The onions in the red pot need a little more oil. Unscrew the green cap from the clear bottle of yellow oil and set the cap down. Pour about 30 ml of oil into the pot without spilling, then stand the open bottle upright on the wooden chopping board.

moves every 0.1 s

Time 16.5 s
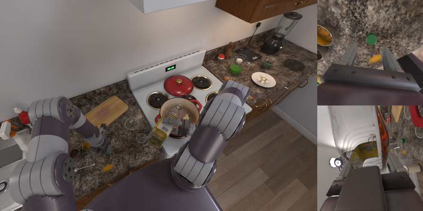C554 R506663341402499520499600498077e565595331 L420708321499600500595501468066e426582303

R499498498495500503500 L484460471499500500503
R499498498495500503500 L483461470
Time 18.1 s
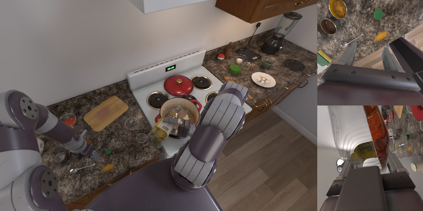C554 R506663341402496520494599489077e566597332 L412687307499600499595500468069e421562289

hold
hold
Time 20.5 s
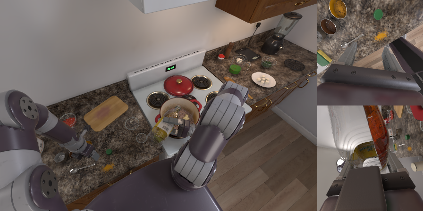C554 R506663341402496520494599489077e566597332 L412687307499600499595500468069e421562289

hold
hold
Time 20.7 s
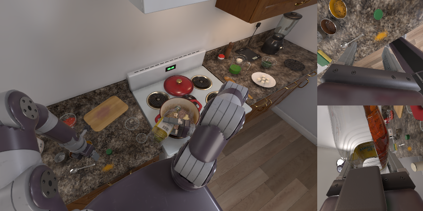C554 R506663341402496520494599489077e566597332 L412687307499600499595500468069e421562289

hold
hold
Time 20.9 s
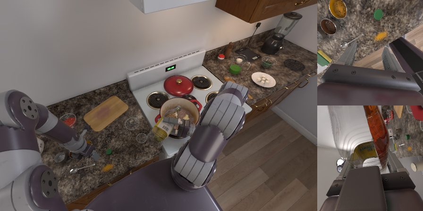C554 R506663341402496520494599489077e566597332 L412687307499600499595500468069e421562289

hold
hold
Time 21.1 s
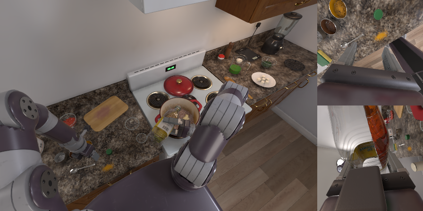C554 R506663341402496520494599489077e566597332 L412687307499600499595500468069e421562289

hold
hold
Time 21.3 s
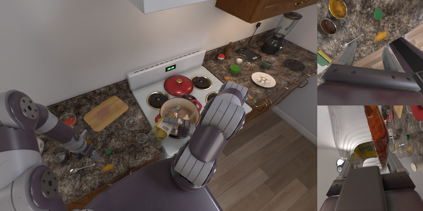C554 R506663341402496520494599489077e566597332 L412687307499600499595500468069e421562289

hold
R500498498499500501500
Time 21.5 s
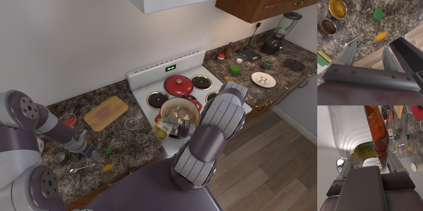C554 R506663341402496520494599489077e566597332 L412687307499600499595500468069e421562289

R500498498498500501500
hold
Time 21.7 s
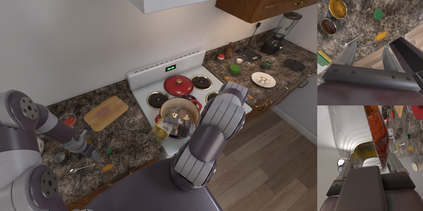C554 R506663341402495520493599488077e566597332 L412687307499600499595500468069e421562289

hold
hold
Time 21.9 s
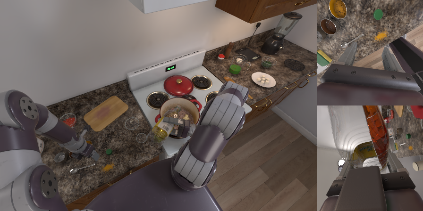C554 R506663341402495520493599487077e566597332 L412687307499600499595500468069e421562289

hold
hold
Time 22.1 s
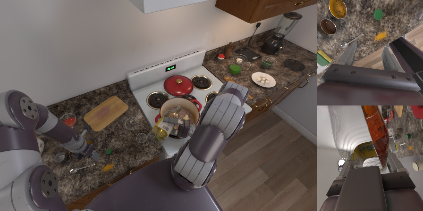C554 R506663341402495520493599487077e566597332 L412687307499600499595500468069e421562289

hold
hold
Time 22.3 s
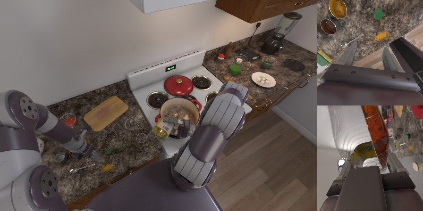C554 R506663341402495520493599487077e566597332 L412687307499600499595500468069e421562289

hold
hold
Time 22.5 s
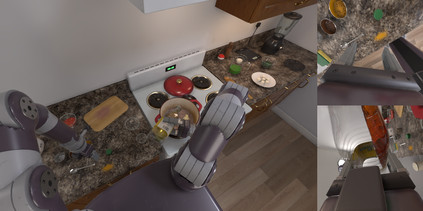C554 R506663341402495520493599487077e566597332 L412687307499600499595500468069e421562289

hold
hold
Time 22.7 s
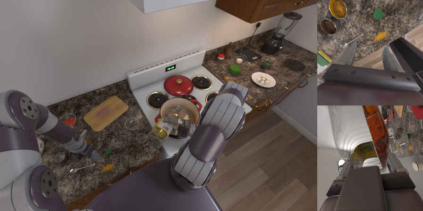C554 R506663341402495520493599487077e566597332 L412687307499600499595500468069e421562289

hold
hold
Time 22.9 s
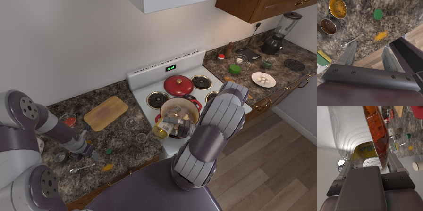C554 R506663341402495520493599487077e566597332 L412687307499600499595500468069e421562289

hold
hold
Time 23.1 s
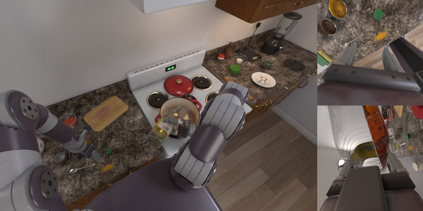C554 R506663341402495520493599487077e566597332 L412687307499600499595500468069e421562289

hold
hold
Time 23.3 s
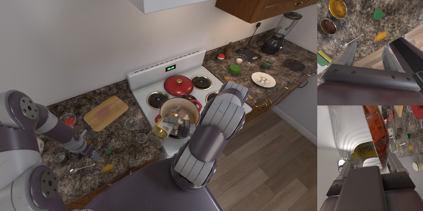C554 R506663341402495520493599487077e566597332 L412687307499600499595500468069e421562289

hold
hold
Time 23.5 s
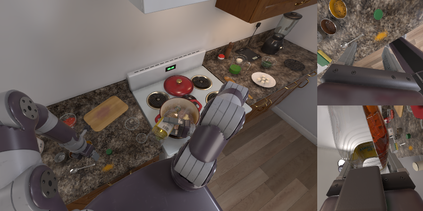C554 R506663341402495520493599487077e566597332 L412687307499600499595500468069e421562289

hold
hold
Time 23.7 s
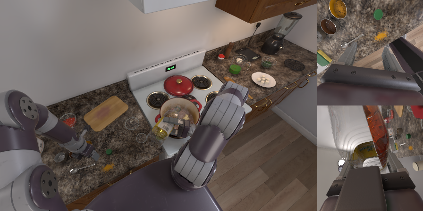C554 R506663341402495520493599487077e566597332 L412687307499600499595500468069e421562289

hold
hold
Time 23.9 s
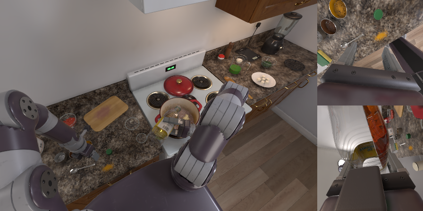C554 R506663341402495520493599487077e566597332 L412687307499600499595500468069e421562289

hold
hold
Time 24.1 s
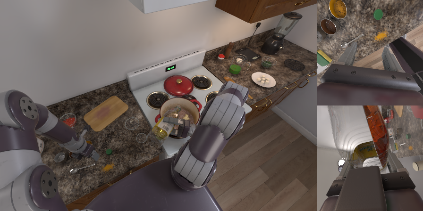C554 R506663341402495520493599487077e566597332 L412687307499600499595500468069e421562289

R499499498504500498500
R499500498509500495500
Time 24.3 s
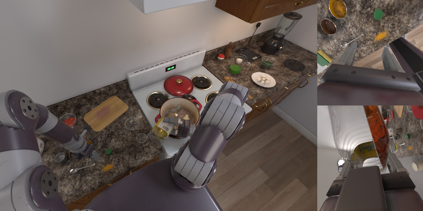C554 R506663341402496520494599489077e566596332 L412687307499600499595500468069e421562289

R499501498514500492500
R500501498516500490500
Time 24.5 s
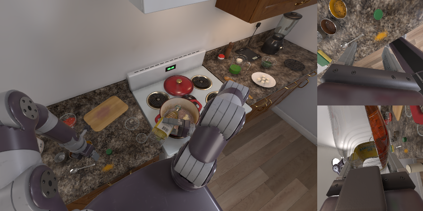C554 R506663341402499520499600499077e565595331 L412687307499600499595500468069e421562289

R500500498515500491500
R499500499513500492500
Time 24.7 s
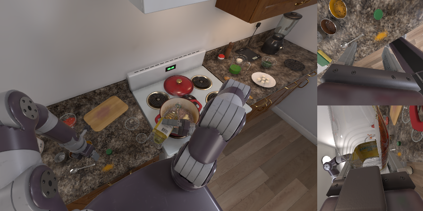C554 R506663341402504520506599510077e565592330 L412687307499600499595500468069e421562289

R493500503514500491500
R486501507517499489500
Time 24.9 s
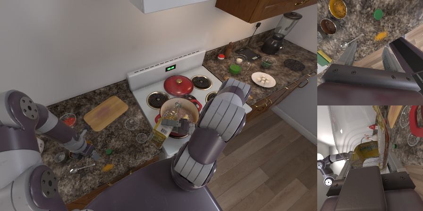C554 R505664342403508521512597520077e563590330 L412687307499600499595500468069e421562289

R472502513519499488500
R461502520518500488500
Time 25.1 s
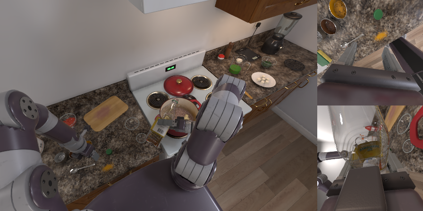C554 R500664345403514522520592533076e556588332 L412687307499600499595500468069e421562289

R455503524517500489500
R454503525517500489500
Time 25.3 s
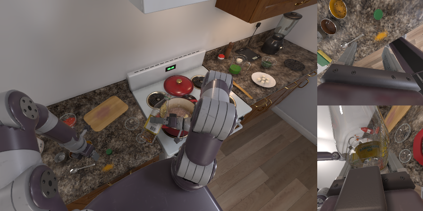C554 R490665350405519523528585545076e546585335 L412687307499600499595500468069e421562289

R454504525517500490500
R454504524517500490500
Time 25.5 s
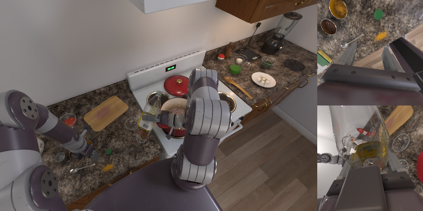C554 R481666355406523526534576555076e536584336 L412687307499600499595500468069e422562289

R454504525517500490500
R454505526516500490500
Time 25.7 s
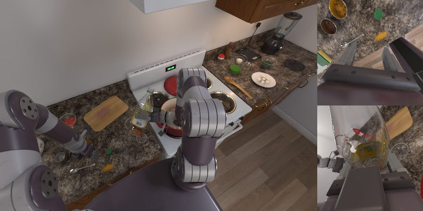C554 R471667361408526529539566564076e525584336 L412687307499600499595500468069e421562289

R454506526516500490500
R453506526515501490500
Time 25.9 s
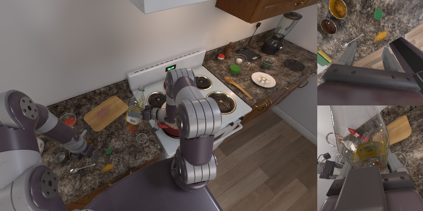C554 R461669367410529532543555572076e517584336 L412687307499600499595500468069e421562289

R454506526515501490500
R454507526514500491500
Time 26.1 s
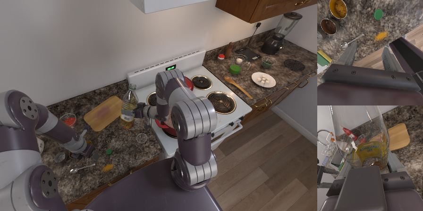C554 R451670372412532536547544577076e509585335 L412687307499600499595500468069e422562289

R454507526514500491500
R454508527514500491500
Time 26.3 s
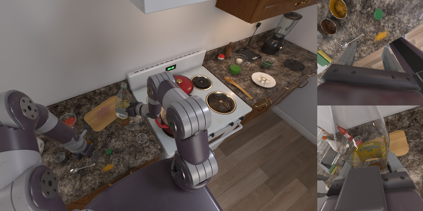C554 R442672378414533539549532581076e502588334 L412687307499600499595500468069e422562289

R454508526513500492500
R454509526512500493500
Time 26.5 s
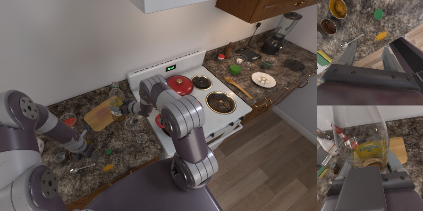C554 R432674384416534542551521584076e496592334 L413687307499600499595500468069e422562289

R455509526511501493500
R456510525510501494500
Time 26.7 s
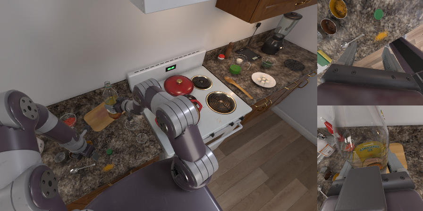C554 R422677389418535545551511585076e490597334 L413687307499600499595500468069e422562289

R460513522508500495500
R467517518506500496500
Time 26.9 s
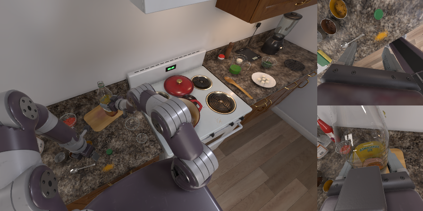C554 R413680394419535547552504586076e486603334 L413687307499600500595500468069e422562289

R479523512
R490526506
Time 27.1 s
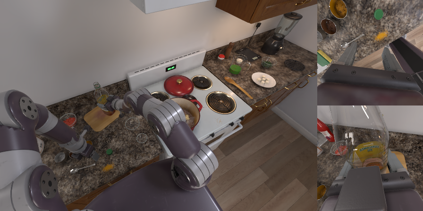C554 R408684397420536548552501586076e483610335 L413687307500600500595500468069e422562289

R497523501
R500517500
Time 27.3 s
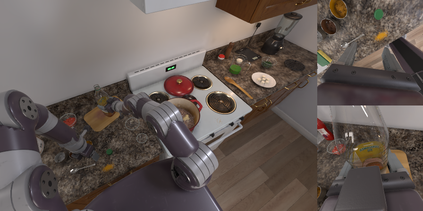C554 R407690398420536548552501586076e482616335 L413687306500600499595500468069e422562288

R501511499
R501506499
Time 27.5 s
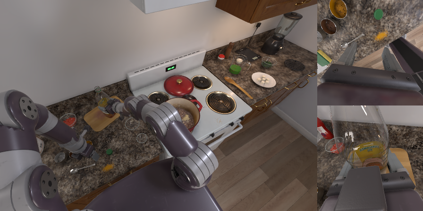C554 R407693398420536548552501585076e482619335 L413687306500600499595500468069e422562289

hold
R501501499
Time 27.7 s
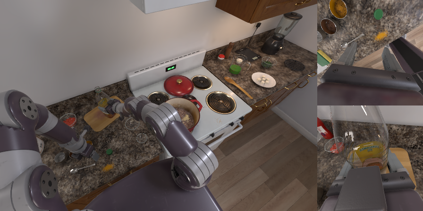C554 R407693398420535548552501585076e482620335 L413687307500600499595500468069e422562289

R501501499500500500500
hold
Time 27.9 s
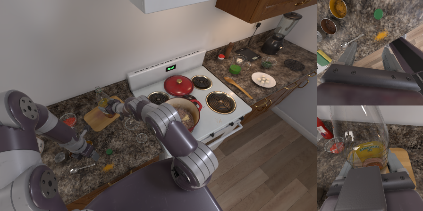C554 R407693398420535549552501585076e482620335 L413687307500600499595500468069e422562289

hold
R501499500500500500500
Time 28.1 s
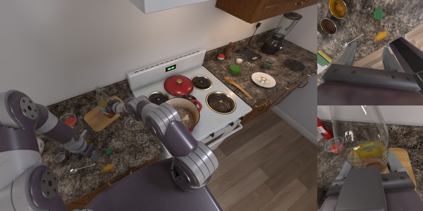C554 R407693398420535549552501585076e482620335 L413687307500600499595500468069e422562289

hold
hold
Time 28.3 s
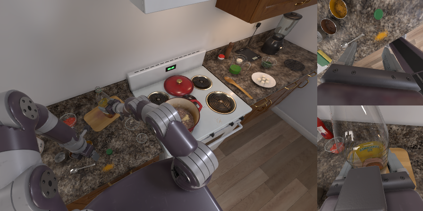C554 R407693398420535548552501585076e482620335 L413687307500600499595500468069e422562289

R500499499
hold
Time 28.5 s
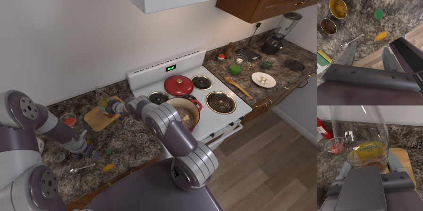C554 R407693398420535549552501585076e482620335 L413687307500600499595500468069e422562289

R501498499
hold
